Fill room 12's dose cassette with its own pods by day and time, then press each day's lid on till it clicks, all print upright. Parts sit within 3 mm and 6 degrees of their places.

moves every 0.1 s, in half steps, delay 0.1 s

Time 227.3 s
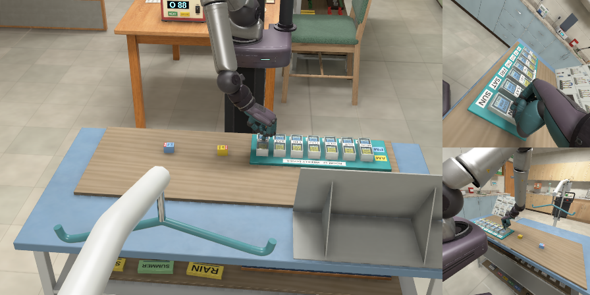C534 R534746634500600500599500489000t521544580i517549625m506544575r490540566l478538560e490619675

Ri500499500
hold
hold
R500486502
R500470502i500499500
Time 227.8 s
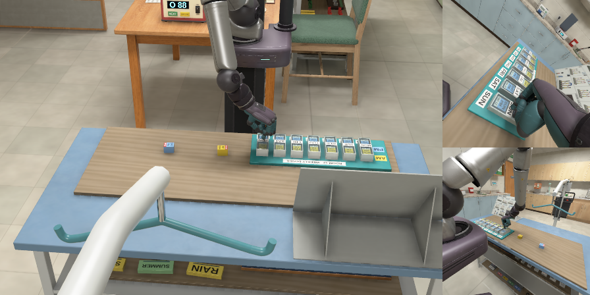C534 R534745634500600500599500489000t521544580i517549625m506544575r490540566l478538560e490618675

R501448506
R500430510
R500412518
R502400527
R502396535
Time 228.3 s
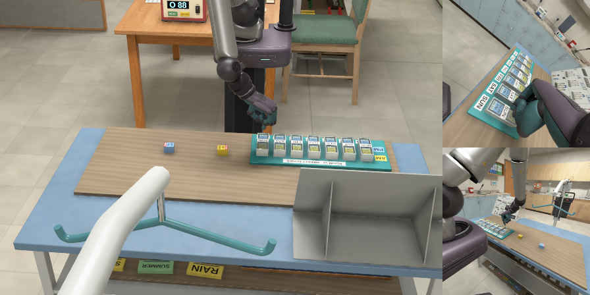C534 R534734635500600500599500489000t521544580i517548624m506544575r490540566l478538560e493610682

R503402540
R504418538
R503438533
R503462523
hold
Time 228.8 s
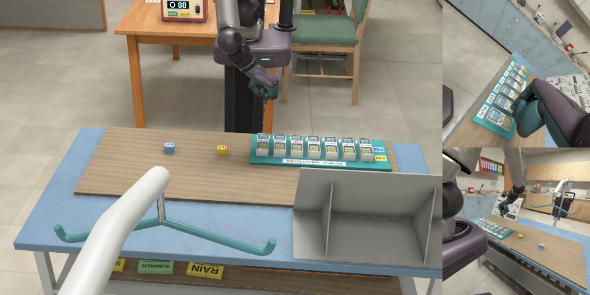C534 R535715642500600500599500489000t521544580i517548624m506544575r490540566l478538560e499597699

hold
hold
hold
R498516498e499508485
R498536491e491520467
R497570479e475540437
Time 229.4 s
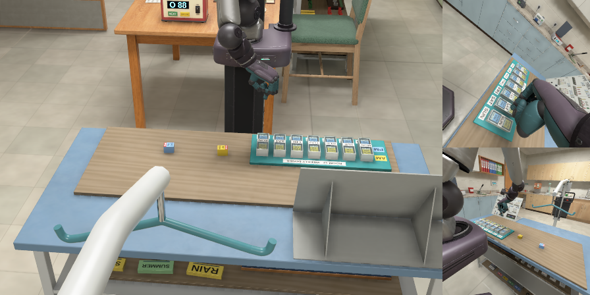C534 R535714643500600500599500489000t521544580i517548624m506544575r490540566l478538560e500596700

R496598470e462560414
R494620464e455580398
R496626464498500500500e457590400
R497608469
R499580477
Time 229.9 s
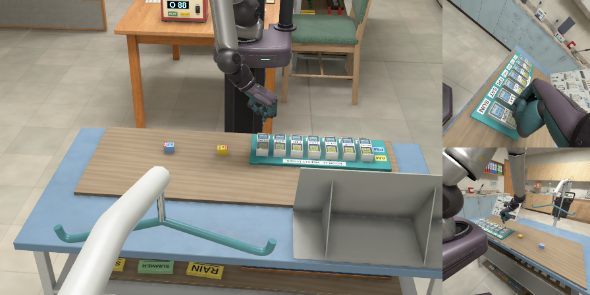C534 R535734637500600501599500489000t521544580i517548624m506544575r490540566l478538560e493609683

R499546487
hold
R498506500
hold
hold
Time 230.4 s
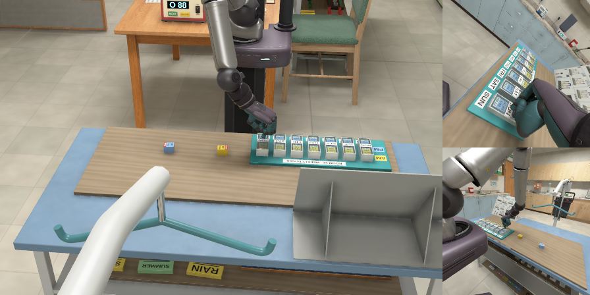C534 R534744634500600500599500489000t521544580i517548624m506544575r490540566l478538560e490617676

hold
R498510502
R497520503
R497534503
R500540502
R495540503
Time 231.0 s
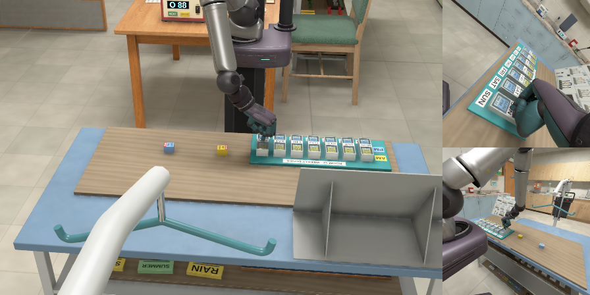C534 R535746634501600500599499489000t521544580i518546624m506544575r490540566l478538560e489619675

R493534505
R488512506i499507503
R487492505i499509503
R488488506i499508503
Ri499506502
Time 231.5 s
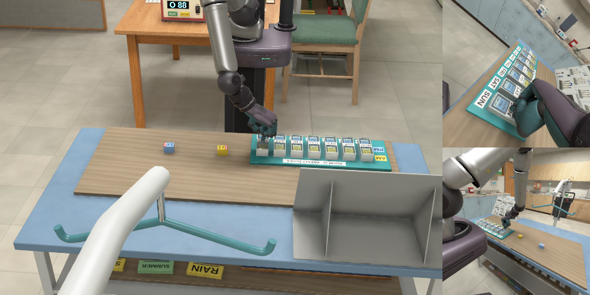C534 R535746634500600500599500489000t521544580i518545624m506544575r490540566l478538560e489619674

R501490504
R502494502500500500500i500499500
hold
R500498502
R500492502
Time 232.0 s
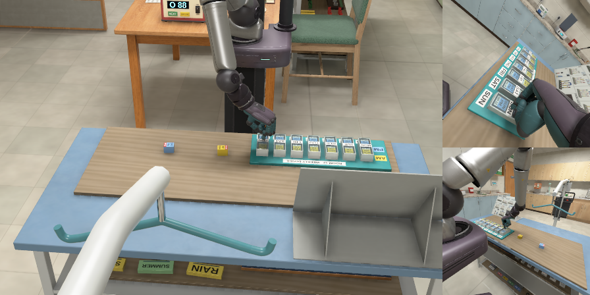C534 R534745634500600500599500489000t521544580i517549625m506544575r490540566l478538560e489618675

R500478502i500499500
R499458504e518470520
R500440508e523456534
R501420515e528442549
R501404521e533434565
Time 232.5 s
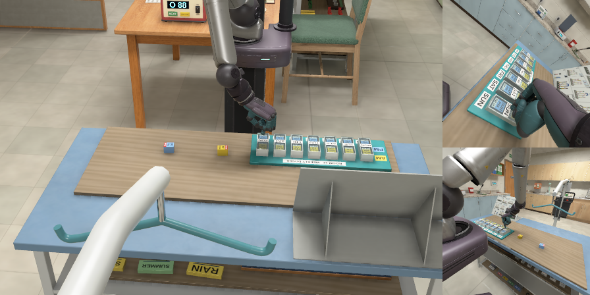C534 R534740634500600500599500489000t521544580i517547624m506544575r490540566l478538560e491614679

R502396529
R502398535
R503410540
R504428538
R502450529
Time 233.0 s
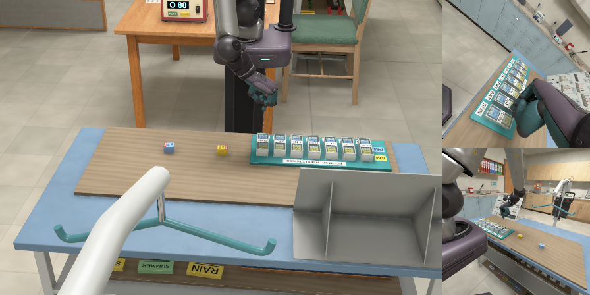C534 R535719640500600500599500489000t521544580i517547624m506544575r490540566l478538560e498600694

hold
hold
hold
R500498502
hold
R500502502
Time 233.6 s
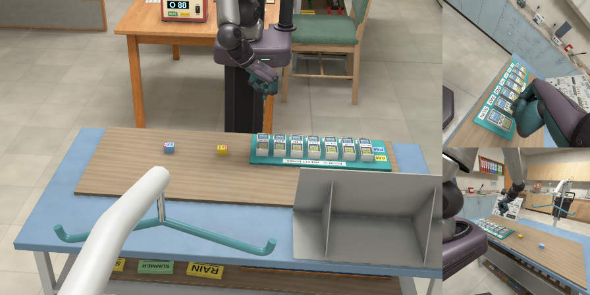C534 R535713643500600500599500489000t521544580i517547624m506544575r490540566l478538560e501596701

R498516498
R498536491
R498568481
R496598472
R495620466
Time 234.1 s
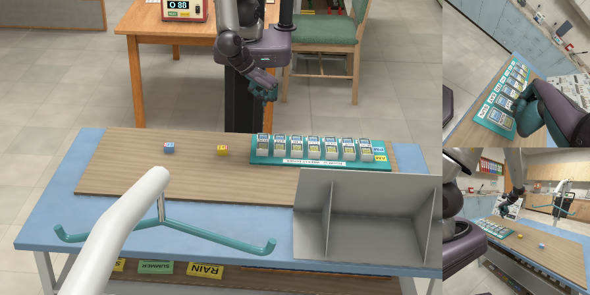C534 R535721641500600500599500489000t521544580i517547624m506544575r490540566l478538560e499599696

R496626464e461590399
R498608471e471580418
R499580479e480562442
R498546489e489538469
hold
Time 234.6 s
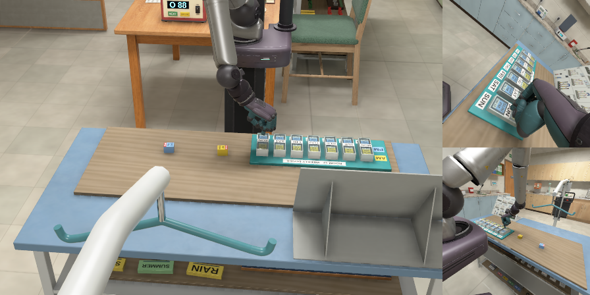C534 R534743634500600501599500489000t521544580i517547624m506544575r490540566l478538560e491615677

hold
hold
hold
R500510500
R500522500
R500538500
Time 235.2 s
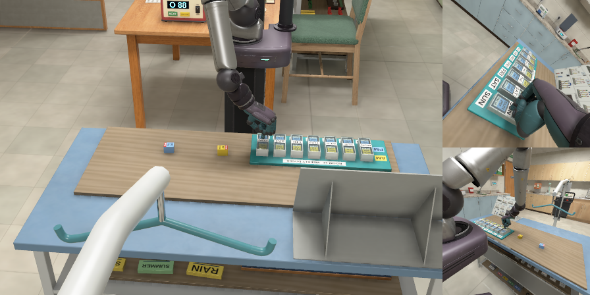C534 R534745634500600500599500489000t521544580i517547624m506544575r490540566l478538560e490618676

R500546500
R496546501i500502501
R491540502i499506502
R487516503i498509503
R485492505i498511504
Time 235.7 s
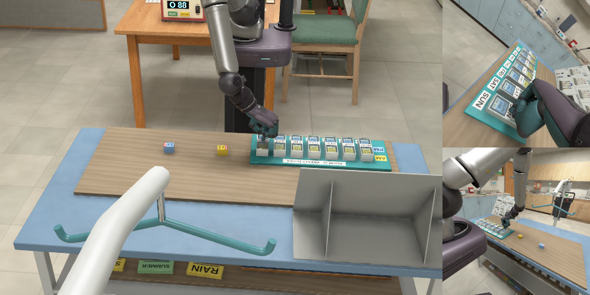C534 R536747633501600500599499489000t521543580i519539621m506544575r490540566l478538560e490620673

R485488505i498512504
R491490502i498509503
Ri498507502
Ri499506502
Ri501496499
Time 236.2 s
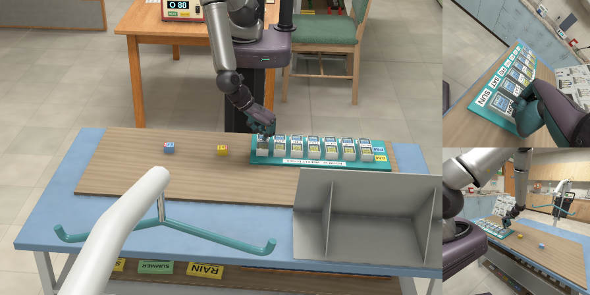C534 R534746633500600500599500489000t521544580i516554626m506544575r490540566l478538560e490619675

Ri501495499
R500490502i501493498
R500478502
R501458504
R500440508
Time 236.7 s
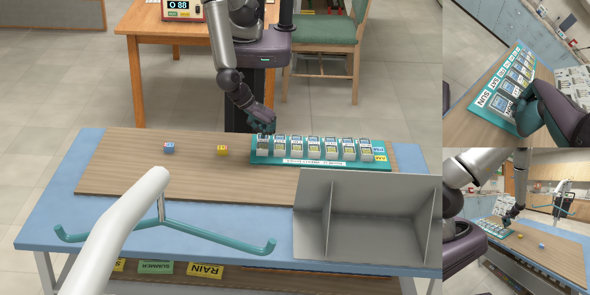C534 R534743633500600500599500489000t521544580i517547624m506544575r490540566l478538560e490617676

R501420515e528442549
R501404521e533432563
R502398529e537428574
R502398537e537432582
R503410540
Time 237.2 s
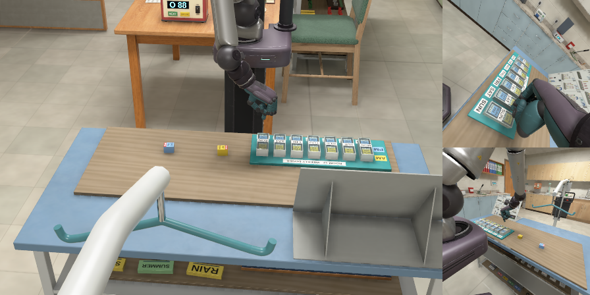C534 R534726637500600500599500489000t521544580i517547624m506544575r490540566l478538560e495605687

R504426538
R502450529
hold
R500490508
hold
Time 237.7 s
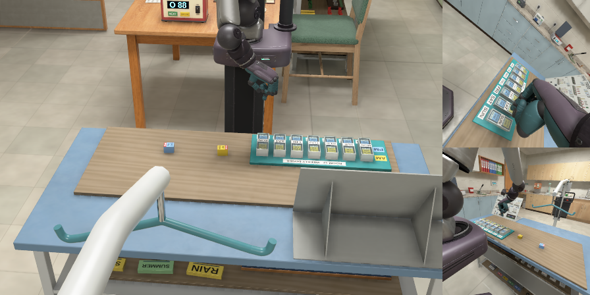C534 R535714643500600500599500489000t521544580i517547624m506544575r490540566l478538560e501596700

R500498502
hold
Ri500502500
Rt499500508i499510503m500500504r500500501
Rt498492529i498526505m499501520r500498513l501499505
Rt495469542i499543503m498522541r499507537l500501526
Rt495451534i503547498m498555544r497544553l497525546
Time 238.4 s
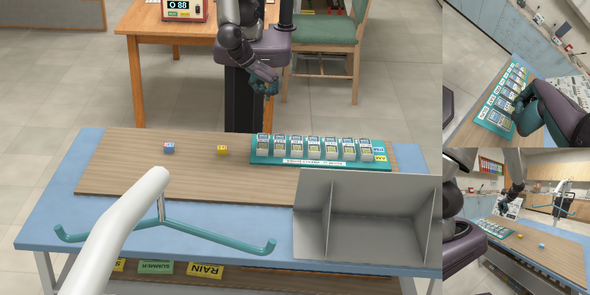C534 R535713643500600500599500489000t520541600i516564628m505543589r490538574l478537563e501596700

Rt496453514i503529497m499553528r498561541l493559538
Rt499473500i502520495m500535508r499551517l494562515
Rt500488498i503509498m500517500r500529500l498537497
Rr500513498l501513495
Ri502503499l500506497
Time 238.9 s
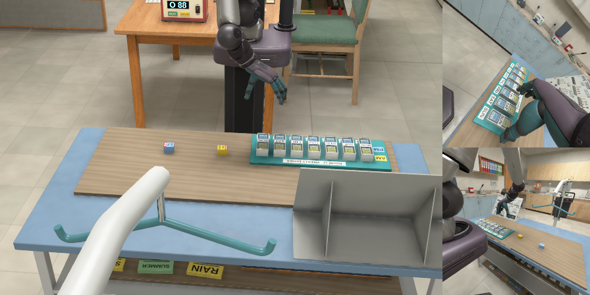C534 R535713643500600500599500489096t515488623i520604625m504603626r488602623l472599605e501596700

hold
hold
hold
hold
hold
